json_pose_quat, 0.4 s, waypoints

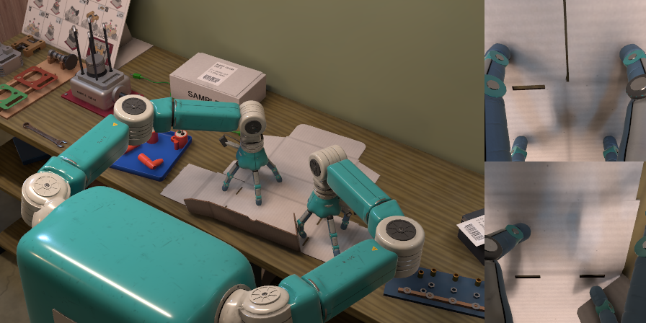R 507 -151 28, 0 0 -100, -75 66 0, 87, tips 0 -52 123, 95 0 110, 0 49 123, -95 0 110. L 571 98 12, 0 0 -100, 69 72 0, 126, tips 0 73 123, 73 0 123, 0 -73 123, -74 0 123. Base. Camera -624 -695 1296, 63 43 -64, 56 -83 -1
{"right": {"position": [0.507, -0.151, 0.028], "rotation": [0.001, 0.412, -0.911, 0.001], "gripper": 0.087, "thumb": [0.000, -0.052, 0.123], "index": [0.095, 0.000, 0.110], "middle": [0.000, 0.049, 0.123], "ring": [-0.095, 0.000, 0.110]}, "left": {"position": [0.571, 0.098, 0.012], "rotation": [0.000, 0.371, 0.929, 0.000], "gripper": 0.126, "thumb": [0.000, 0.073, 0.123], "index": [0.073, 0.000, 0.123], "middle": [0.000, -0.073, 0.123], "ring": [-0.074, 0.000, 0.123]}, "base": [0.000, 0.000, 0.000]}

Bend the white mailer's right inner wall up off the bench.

{"right": {"position": [0.522, -0.217, 0.069], "rotation": [0.005, 0.411, -0.912, 0.003], "gripper": 0.058, "thumb": [0.000, -0.041, 0.122], "index": [0.096, 0.000, 0.108], "middle": [0.000, 0.029, 0.111], "ring": [-0.097, 0.000, 0.109]}, "left": {"position": [0.569, 0.100, -0.007], "rotation": [-0.006, 0.373, 0.928, -0.004], "gripper": 0.118, "thumb": [0.000, 0.070, 0.125], "middle": [0.000, -0.064, 0.126], "ring": [-0.069, 0.000, 0.125]}, "base": [0.000, 0.000, -0.001]}
